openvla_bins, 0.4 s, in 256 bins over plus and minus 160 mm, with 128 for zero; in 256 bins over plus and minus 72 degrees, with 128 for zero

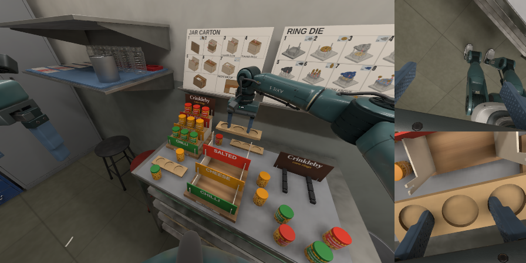R 180 -17 570, 2 81 58, -88 -26 39, 72. L -305 40 234, 0 81 59, 100 -2 3, 110. Base. Head -2 36. Camera 562, 0 -81 -59

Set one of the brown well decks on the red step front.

92 154 98 129 127 128 157 128 128 128 128 128 128 255 128 128 128 128 128
